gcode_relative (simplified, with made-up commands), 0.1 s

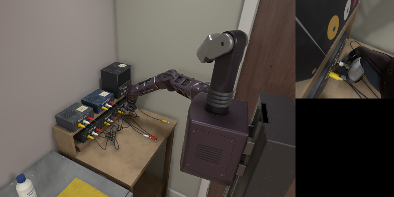R 582 -457 845, 46 30 -84, -13 -91 -40, 2, tips 15 28 90, 16 47 91, 5 38 52, -9 36 47, -18 35 43. Base. Camera 56 538 1619, 30 -80 -51, -93 -37 3

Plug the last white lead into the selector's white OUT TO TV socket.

G91 G1 X0.4 Y0.1 Z1.5 A-0.5 B-1.5 C-0.7 S0.0
